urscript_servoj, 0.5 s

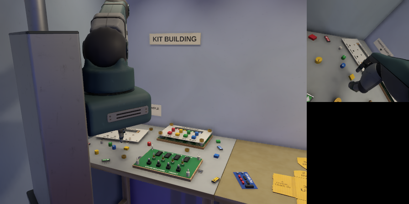R joints -57 62 120 -39 0, 297 388 79, 0 0 -100, 55 84 0, 22, tips 15 21 124, 15 73 126, 6 44 74. Torso joints 834. Base. Camera -223 -601 550, 56 79 -26, 81 -58 -1
servoj([-0.9894, 1.0837, 2.0976, -0.6849, -0.0043])
rq_move(197)
set_thumb([0.015, 0.021, 0.124])
set_index([0.015, 0.073, 0.126])
set_middle([0.006, 0.044, 0.074])
set_torso([0.834])
set_base([0.000, 0.000, 0.0000])

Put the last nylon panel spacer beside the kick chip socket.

servoj([-1.1595, 1.1484, 1.7997, -0.4545, -0.0004])
rq_move(198)
set_thumb([0.015, 0.022, 0.124])
set_index([0.015, 0.072, 0.126])
set_middle([0.006, 0.043, 0.073])
